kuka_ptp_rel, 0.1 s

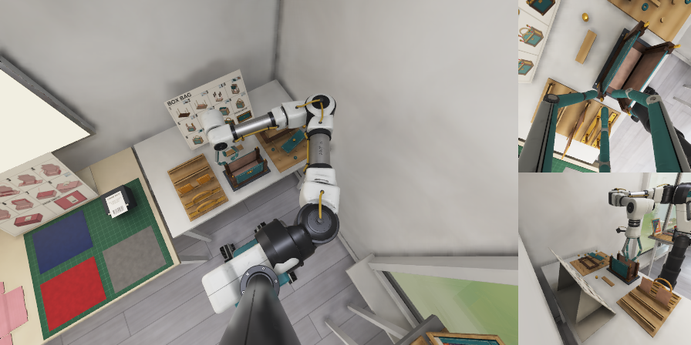R joints 87 43 -96 120 85 -85 -101, 489 -123 175, -3 -1 -100, -100 1 3, 31, tips 0 -22 200, 19 11 200, -19 11 200. Torso joints 445. Base. Camera 30 -37 1138, 31 -18 -93, -50 -87 0

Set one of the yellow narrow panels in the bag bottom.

PTP_REL {A1 -0.51, A2 -2.81, A3 0.12, A4 -1.46, A5 -0.30, A6 -0.03, A7 1.39}
GRIP(31.5)
